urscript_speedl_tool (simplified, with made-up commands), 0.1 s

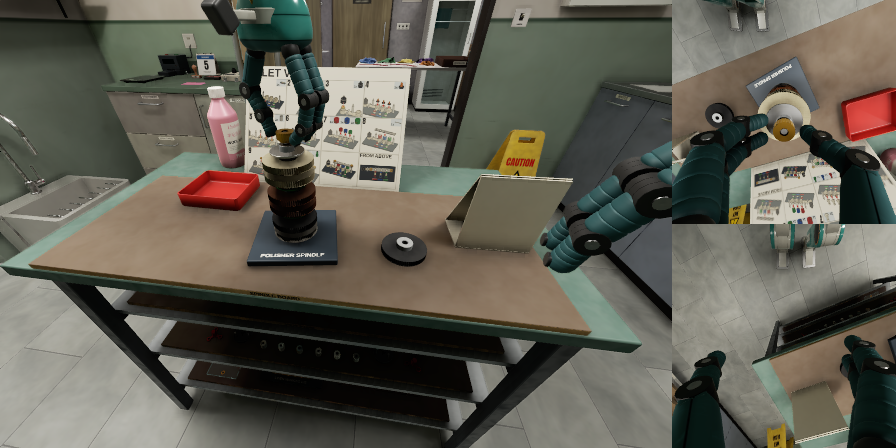R 218 112 94, 0 100 0, -88 0 47, 126, tips 0 -75 146, 12 74 147, -12 74 147. L -69 104 351, 0 100 0, -86 0 50, 34, tips 0 26 145, 12 -25 147, -12 -25 147. Base. Camera 308, 0 60 80, 100 0 0

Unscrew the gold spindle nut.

right: speedl(in_tool([0.000, 0.000, 0.000, 0.00, 0.00, 0.00]), a=5)
right: rq_move(0)
right: set_thumb([0.000, 0.000, 0.000])
right: set_index([0.000, 0.000, 0.000])
right: set_middle([0.000, 0.000, 0.000])
left: speedl(in_tool([0.000, 0.000, 0.000, -0.03, 0.02, 2.18]), a=5)
left: rq_move(185)
left: set_thumb([0.000, 0.000, 0.000])
left: set_index([0.000, 0.000, 0.000])
left: set_middle([0.000, 0.000, 0.000])
set_base([0.000, 0.000, 0.00])
